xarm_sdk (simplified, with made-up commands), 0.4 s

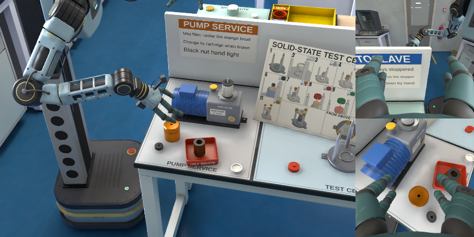R 397 -334 929, 67 22 -71, 31 -95 -1, 78, tips 19 -47 131, 19 47 131, -19 47 131, -19 -46 131. L 440 110 1094, -22 -97 -11, -98 22 -1, 112, tips 19 66 131, 19 -66 131, -19 -66 131, -19 66 131. Base. Camera 503 -1635 2050, -5 74 -67, 100 3 -5
right.set_servo_cartesian([397.4, -334.1, 928.8, -179.4, -44.7, 17.6])
right.set_gripper_position(592)
right.move_thumb(18.9, -46.9, 131.2)
right.move_index(18.6, 47.1, 131.4)
right.move_middle(-18.6, 47.0, 131.3)
right.move_ring(-18.6, -46.4, 131.4)
left.set_servo_cartesian([439.8, 109.9, 1093.9, -176.6, -83.9, -106.1])
left.set_gripper_position(850)
left.move_thumb(18.6, 66.1, 131.0)
left.move_index(18.6, -66.1, 131.0)
left.move_middle(-18.6, -66.1, 131.0)
left.move_ring(-18.6, 66.1, 131.0)
base.move(0.0, 0.0, 0.0)

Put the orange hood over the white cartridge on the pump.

right.set_servo_cartesian([348.5, -358.2, 874.7, -180.1, -56.2, 16.6])
right.set_gripper_position(595)
right.move_thumb(18.9, -47.1, 131.2)
right.move_index(18.6, 47.5, 131.3)
right.move_middle(-18.6, 47.4, 131.2)
right.move_ring(-18.6, -46.5, 131.3)
left.set_servo_cartesian([440.3, 109.9, 1093.6, -176.5, -83.8, -106.1])
base.move(-0.1, 0.0, 0.0)
